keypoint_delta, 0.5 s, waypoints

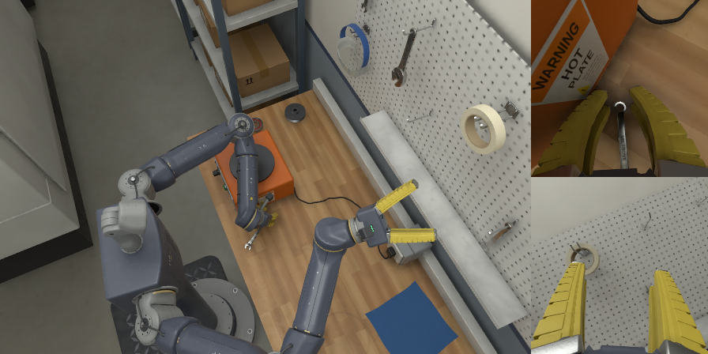R 302 964 426, 90 -41 13, 34 50 -80, 99. L -112 1725 757, 27 87 42, 85 0 -53, 34. Camera 1739, -6 88 48, 100 7 0

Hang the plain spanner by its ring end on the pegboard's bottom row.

R500500500502503496499498503 L500505501490500505508500494
